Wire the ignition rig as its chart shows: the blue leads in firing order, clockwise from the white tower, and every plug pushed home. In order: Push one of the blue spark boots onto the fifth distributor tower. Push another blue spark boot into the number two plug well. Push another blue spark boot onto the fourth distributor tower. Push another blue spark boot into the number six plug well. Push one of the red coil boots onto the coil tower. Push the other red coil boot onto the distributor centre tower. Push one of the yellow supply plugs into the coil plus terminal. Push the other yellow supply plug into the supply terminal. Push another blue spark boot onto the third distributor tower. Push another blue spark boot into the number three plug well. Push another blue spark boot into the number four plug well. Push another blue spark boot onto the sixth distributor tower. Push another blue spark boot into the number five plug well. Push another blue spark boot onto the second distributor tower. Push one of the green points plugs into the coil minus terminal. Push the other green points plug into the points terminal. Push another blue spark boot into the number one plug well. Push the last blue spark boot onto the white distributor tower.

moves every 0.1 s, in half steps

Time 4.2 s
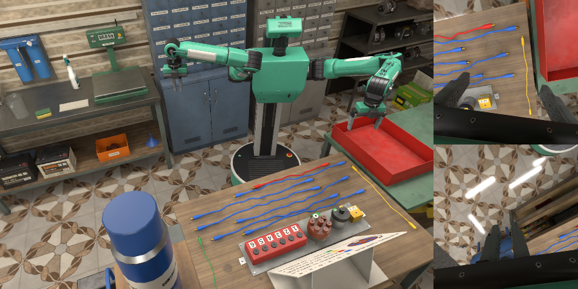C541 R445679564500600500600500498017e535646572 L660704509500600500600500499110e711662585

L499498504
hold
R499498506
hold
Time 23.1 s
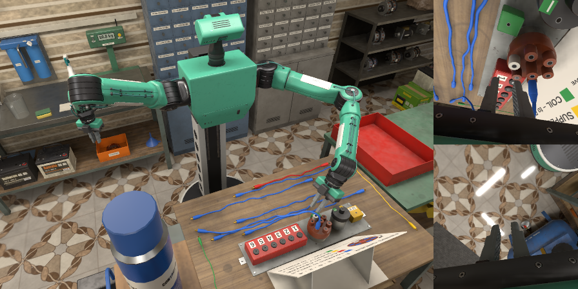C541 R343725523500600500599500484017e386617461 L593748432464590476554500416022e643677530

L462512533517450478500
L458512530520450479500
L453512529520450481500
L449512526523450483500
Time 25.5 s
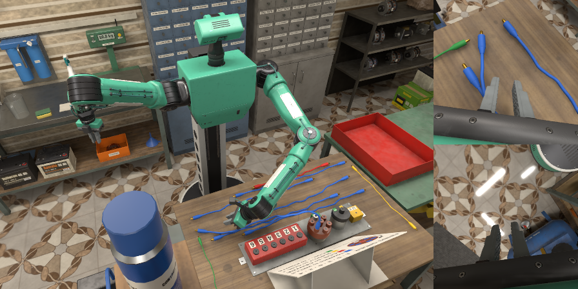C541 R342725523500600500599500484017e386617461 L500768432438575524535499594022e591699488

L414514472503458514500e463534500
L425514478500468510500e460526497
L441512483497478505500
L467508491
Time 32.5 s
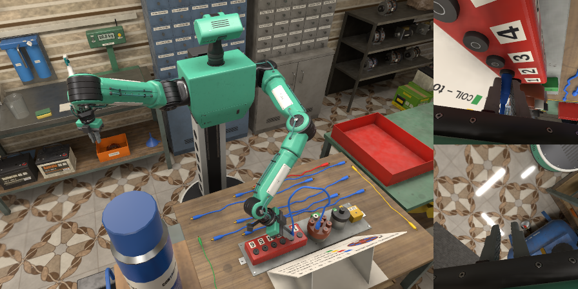C541 R342725523500600500599500484017e386616461 L568762409570570489516500599015e579676479

hold
L501508504
L499500504500500502510
L497498505500500502507
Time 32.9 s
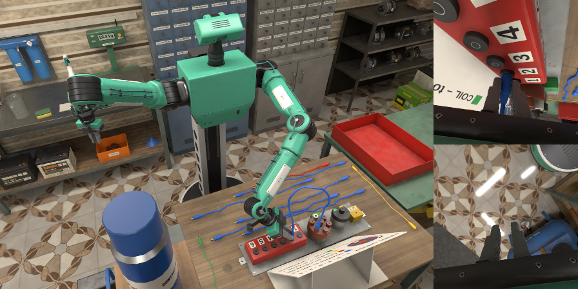C541 R343725523500600500599500484017e386617460 L568762409570570489516500599025e579676479

hold
hold
L499494504
L493488504
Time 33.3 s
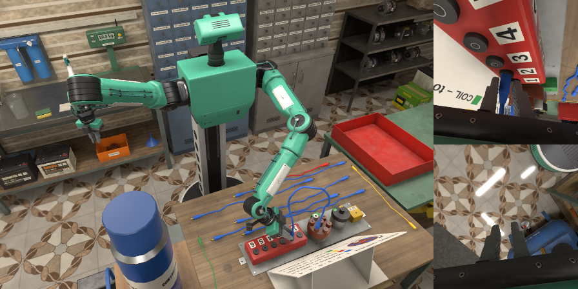C541 R342725523500600500599500484017e386617461 L568761410570571489516500599022e579676479

L484476504
L469456507
L460440515500500502500
L473432535501506506500e526442504
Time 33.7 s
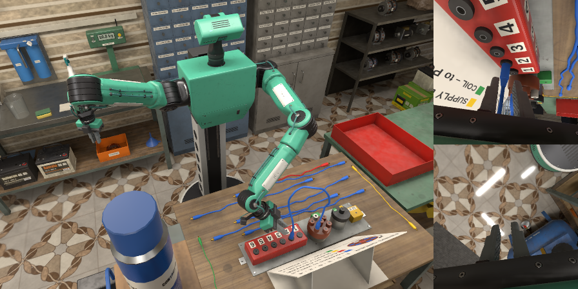C541 R342725523500600500599500484017e386617461 L561752411569572488517500599022e579671478

L502434553503516512500
L523452565507528521500
L530476567511540528500
L529490563513546532500
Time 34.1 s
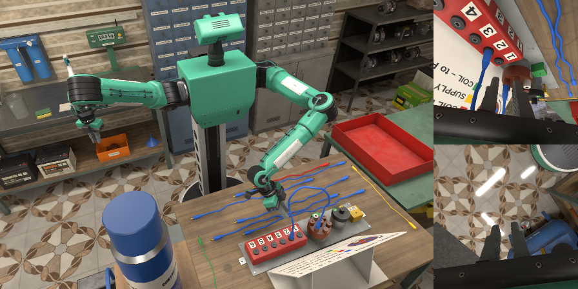C541 R343725523500600500599500484017e386617461 L564743424552582478539500592022e599658486

L525494556515548531500e605476564
L524498552519548529500
L524502552520548526500
L527504553522548524500
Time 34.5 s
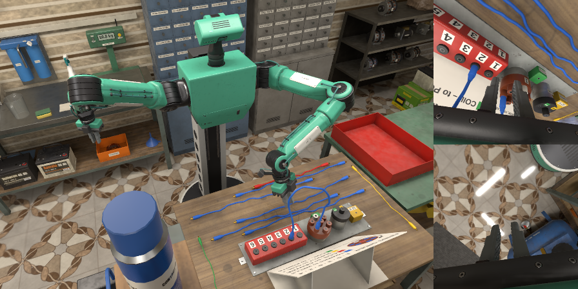C541 R342725523500600500599500484017e386617461 L569743435526593476569500573022e619655500

L527504553521550522500e565502561
L527506555525550519500e556502557
L527508555526548517500e544508547
L525512558528548514500e536512541
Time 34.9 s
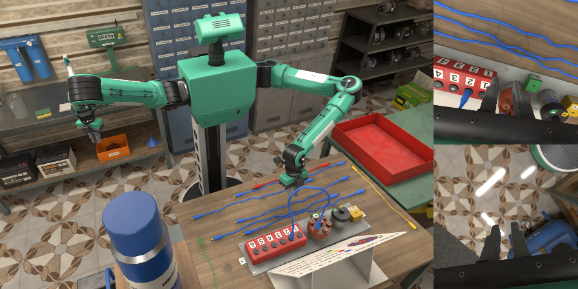C541 R343725523500600500599500484017e386617461 L574745446506599488590500543022e632655512

L527512557529550512500e526510531
L529514557530550507500
L527514557530550505500
L527514557530550504500
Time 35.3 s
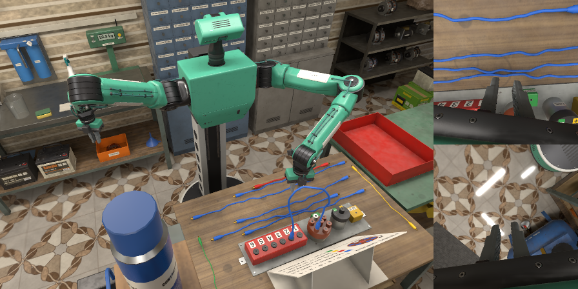C541 R343725523500600500599500484017e386617461 L580748458500600508600500508022e636657518

L529516555531548501500
L529518555530548497500
L527518555529550493500e488504482
L525520554531550491500e482500475
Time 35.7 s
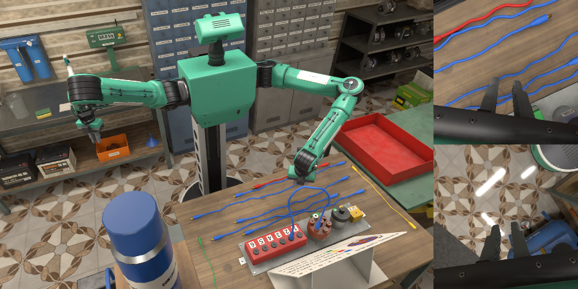C541 R343725523500600500599500484017e386616461 L586752469509595529596500472022e636659517

L524520552530550489500e479504472
L526522550527548486500e477506470
L526520550525548484500e474504469
L525522548523550483500e472506467
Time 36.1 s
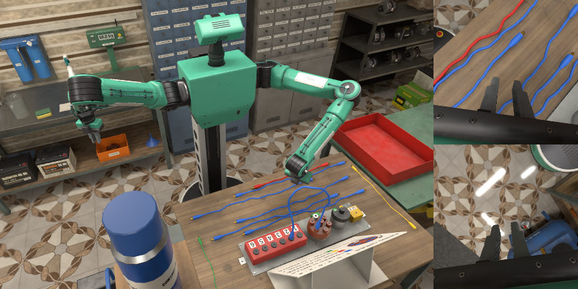C541 R342725523500600500599500484017e386617461 L591757479531586540580500440022e632660512

L525522546520550481500
L523526548518552480500
Re502500498 L525528548516550480500e489534486
L525532548512546483500e496540493
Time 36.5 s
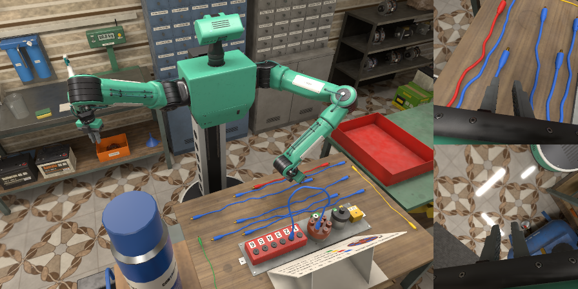C541 R342725523500600500599500484017e386617460 L596763489557575535552500415022e628663507

L527538545507540486500
L523540540504528491500
L519540530501516496500e509536510
L512524516500508500500e511528514
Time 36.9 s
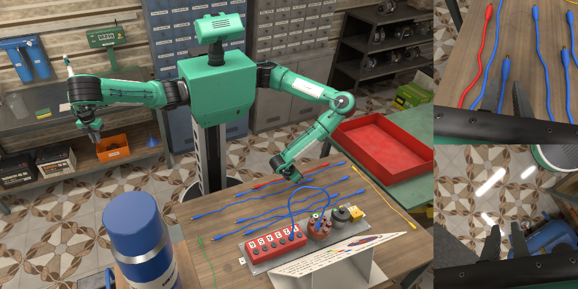C541 R342725523500600500599500484017e386617460 L600771496566570525536500407022e628670507

L506510509
hold
hold
L523504509e525514529
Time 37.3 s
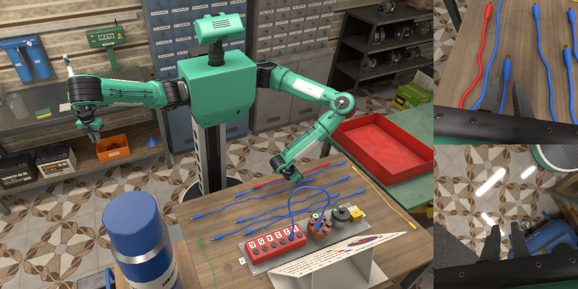C541 R342725523500600500599500484017e386617460 L601771496566571525535500406022e629671508

L545510518e537520547
L550520521e532516542
L538524514e522522532
L523526509e516530527
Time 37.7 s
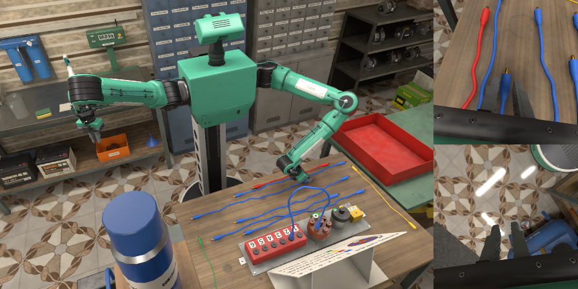C541 R343725523500600500599500484017e386617460 L610776500566571525535501406022e636676517

L513522505e511528520
L507516505
L503510503
L500508502
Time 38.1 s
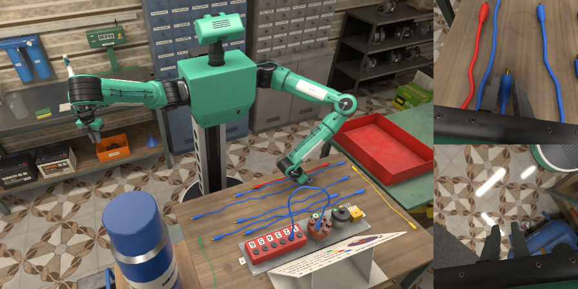C541 R343725523500600500599500484017e386617460 L611779500566571525535500406022e637680520

L500508502
hold
hold
L500504502500500500478
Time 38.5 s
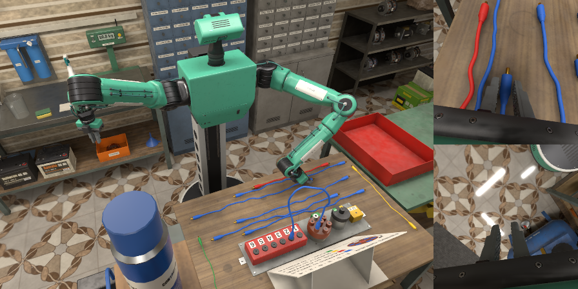C541 R342725523500600500599500484017e386617460 L611779500567570525535500406022e636680519

hold
L500506502498500502500
hold
hold
hold
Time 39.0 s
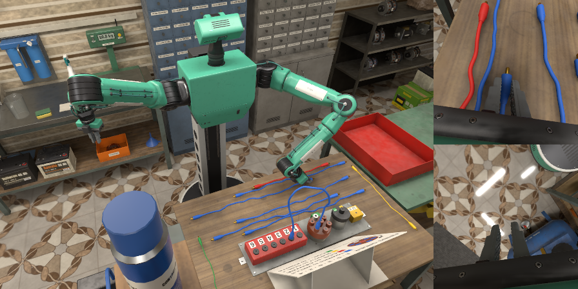C541 R342725523500600500599500484017e386617460 L611779500567570525535500406015e636681519

L497480486
L492454467497500507500
L486432440494500520500
L480428420489500531500
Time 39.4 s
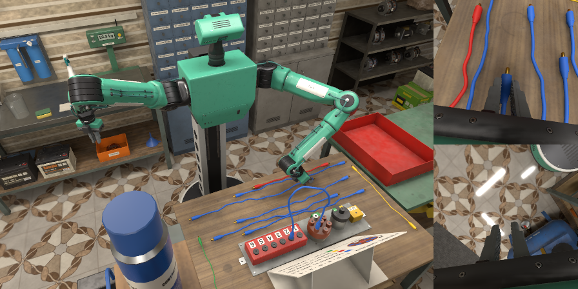C541 R343725523500600500599500484017e386617460 L609772493562575523535500406015e638675520

L478430411483498543500
L481438408481500552500e529460545
L485444405479500554500e526470543
L486446403478500554500e519484537
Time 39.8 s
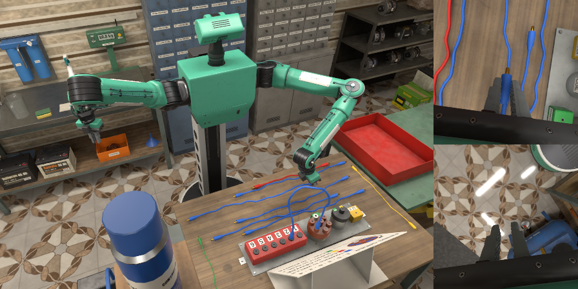C541 R342725523500600500599500484017e386617460 L605758473533594513535500406015e643666528

L486448401478500554500e515496529
L487450398479500554500e511506522
L489454400480500556500e504514507
L492458401480498556500
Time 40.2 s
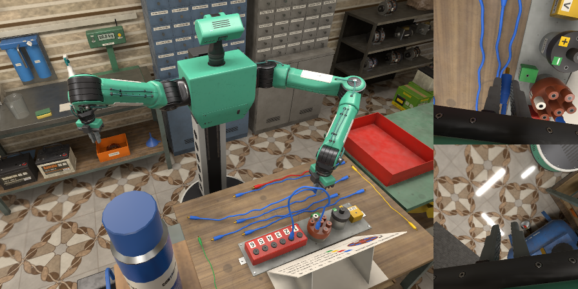C541 R343725523500600500599500484017e386617460 L602748451494600498535501406015e645666532

L494464403478498554500
L495470407478500554500
L498476412479500554500
L499484416479498552500
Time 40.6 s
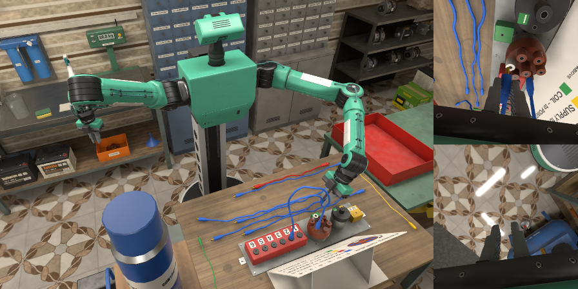C541 R343725523500600500599500484017e386617460 L601741431457589484535500406015e643675530

L502498418482498547500e467556456
L503510423486498538500
L502528444491500523500
L501540469496500509500
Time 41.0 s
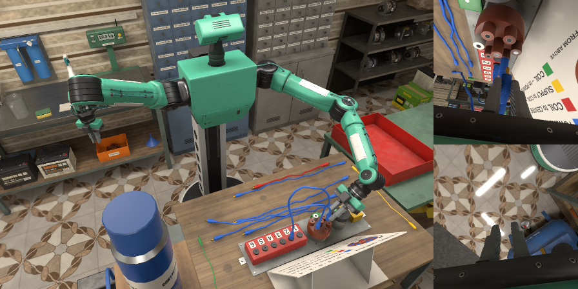C541 R343725523500600500599500484017e386617460 L602741416436573476535500407015e636686521

L500530490
L500510500
hold
hold
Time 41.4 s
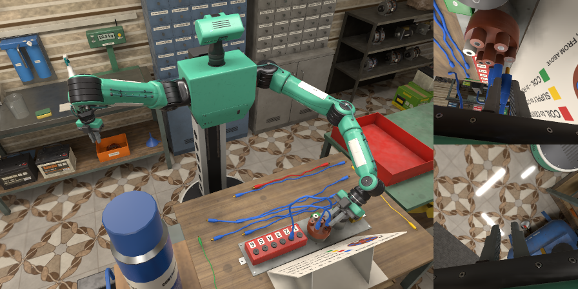C541 R343725523500600500599500484017e386617460 L602746414435571475535500407015e634688519

hold
hold
hold
hold
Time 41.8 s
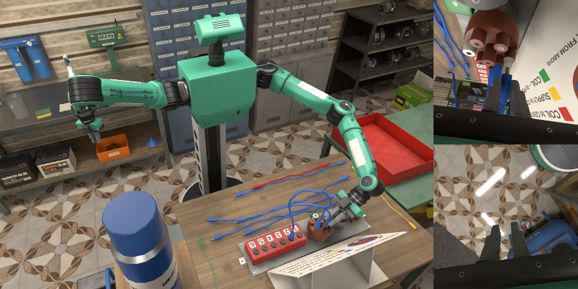C541 R343725523500600500599500484017e386617460 L602746413435571475535500406015e634688519

hold
hold
hold
hold
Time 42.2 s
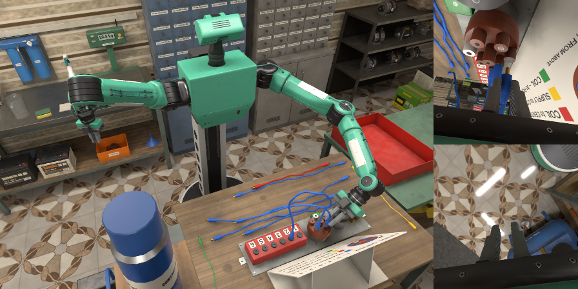C541 R343725523500600500599500484017e386617460 L602746413435571475535500406015e634688519

hold
hold
hold
L500502502
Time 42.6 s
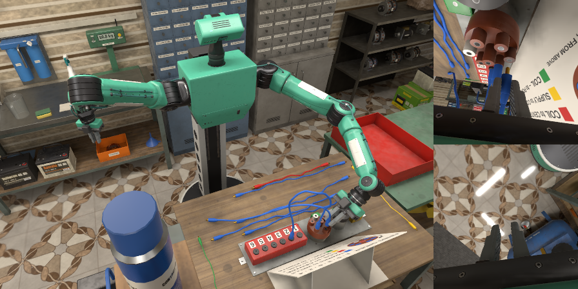C541 R343725523500600500599500484017e386617460 L602746413435571475535500406015e634689519

L502504502
L502508502
L500508502
L499510504
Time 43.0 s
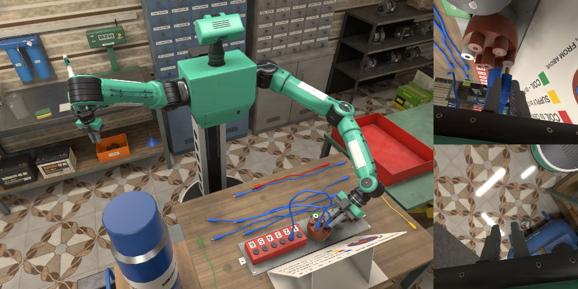C541 R343725523500600500599500484017e386617460 L603748413434571475535500406015e633690518

L501510504
L500510502
L500508502
L500508502
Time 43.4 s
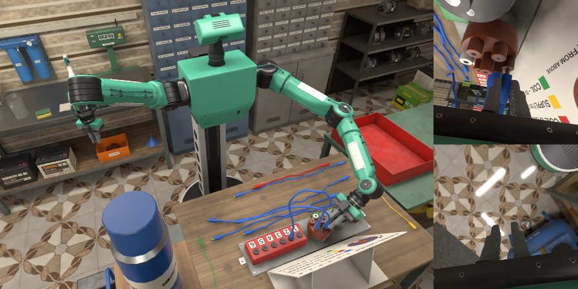C541 R343725523500600500599500484017e386617460 L603750413434571475535500406015e633691518

L500510502
L498514502
L498516502
L498516502
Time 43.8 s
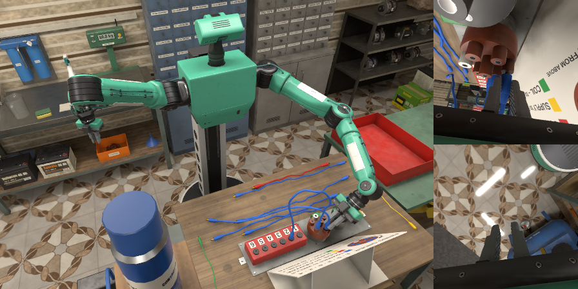C541 R342725523500600500599500484017e386617460 L603752413434571475535500406015e632692518

L498520502
L498522502
L498524502
hold
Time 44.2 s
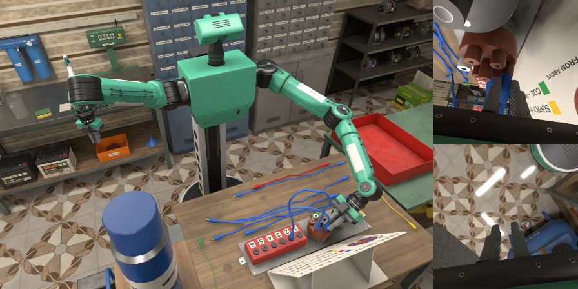C541 R342725523500600500599500484017e386617460 L603753413434571475535500406015e632693517

hold
hold
L498506502
L499500504502500498510
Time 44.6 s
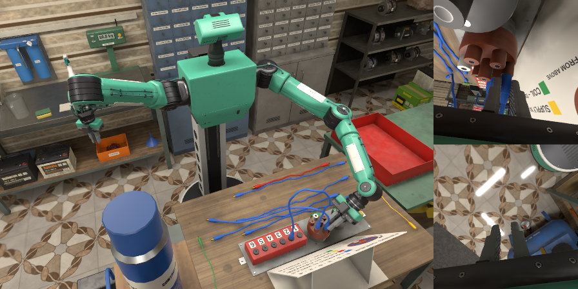C541 R343725523500600500599500484017e386617460 L603753413434571475535500406015e632693517

L499498504502500498507
hold
hold
L501494504
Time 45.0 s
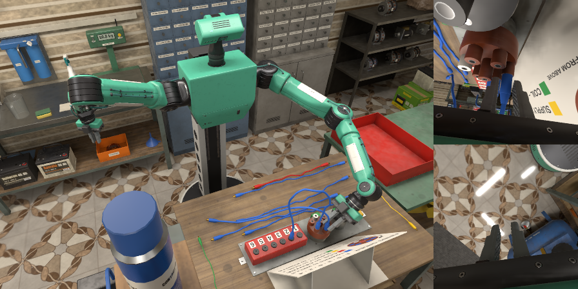C541 R343725523500600500599500484017e386617460 L602753413435572475535500407022e632693518

L507488505e500492498
L518476508e507484503
L534456515e515476511
L538446524500498498500e525470519
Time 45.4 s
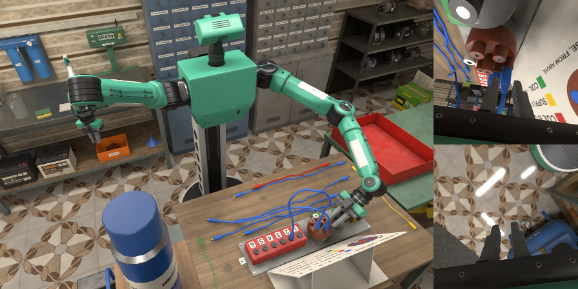C541 R343725523500600500599500484017e386617460 L607747415435572475536500407022e634689519

L519462549505492487500
L491492576512486473500
L470508583517476465500
L462512574519466465500
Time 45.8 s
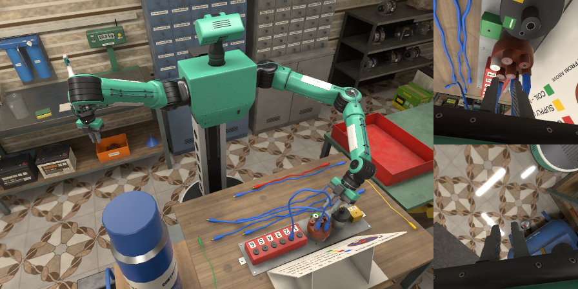C541 R343725523500600500599500484017e386617460 L605745430454585474549500413022e644680532

L457514563522460468500e514442515
L455514555522456472500
L454514549523454474500
L453514548524452478500
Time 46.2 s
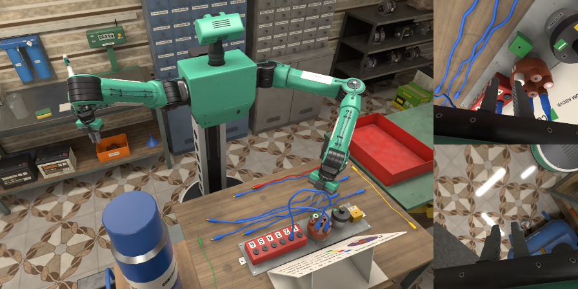C541 R343725523500600500599500484017e386617460 L596748440478595477571500429022e645669533

L451512544524452480500
L446514541527452484500
L441516536527452486500e463488435
L438516535528452487500e457494430
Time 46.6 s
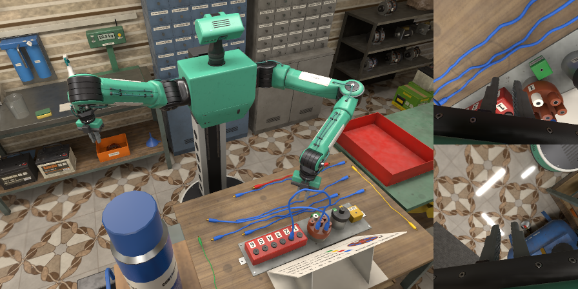C541 R343725523500600500599500484017e386617460 L583752449498600493593500462022e640666522

L435516531528452489500e453502431
L432516528531452493500e448512432
L429516522532452497500e447516436
L426516517531452499500e445522441
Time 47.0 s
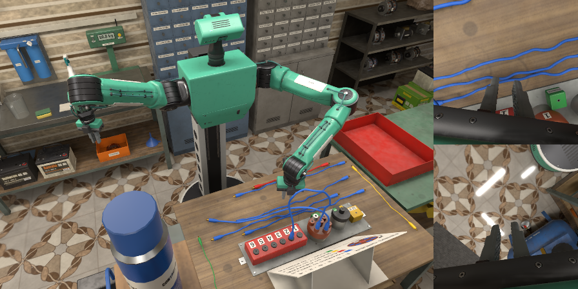C541 R342725523500600500599500484017e386617460 L568756453501599516600500497022e629667509

L424518515531452501500e447532448
L423516511530454504500e449538454
L421516506528454508500e452540462
L420518502529452510500e456544469
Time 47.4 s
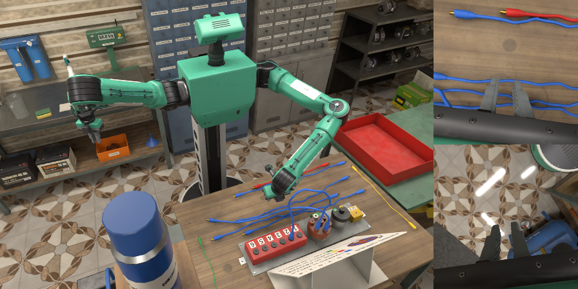C541 R342725523500600500599500484017e386617460 L554759455491594534596500527022e619674499

L420516498527452512500e457548473
L419516494526452515500e460550478
L418516490524452517500
L417516486520450518500
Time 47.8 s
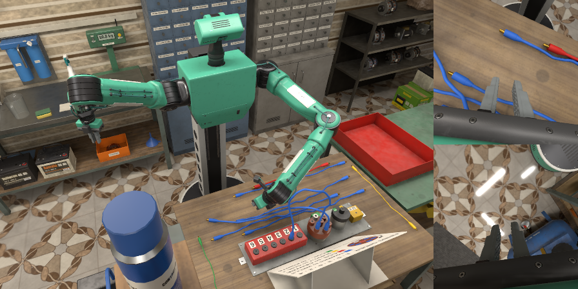C541 R342725523500600500599500484017e386617460 L536763453468584544581500559022e611684494

L416514482516450517500
L417514480514448515500
L414516474509446514500e482540502
L411518471505446513500e479534499
